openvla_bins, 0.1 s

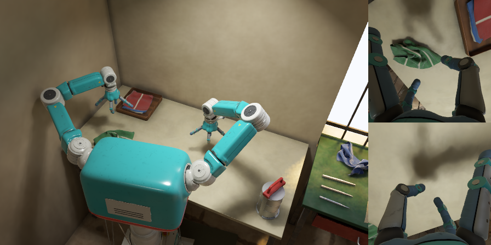R 132 78 1799, 1 71 70, -18 69 -70, 27, tips 0 -20 123, 96 0 109, 0 21 123, -96 0 109. L -378 -84 1867, 0 71 70, 6 -70 71, 59, tips 0 36 123, 96 0 108, 0 -36 123, -96 0 108. Base. Camera 1460, 0 -71 -71

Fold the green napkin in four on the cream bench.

127 128 128 128 128 128 55 128 128 128 128 128 128 128 128 128 128 128 128 134 126 130 128 131 131 120 128 128 128 128 128 128 128 128 128 128 128 128 128 127 132
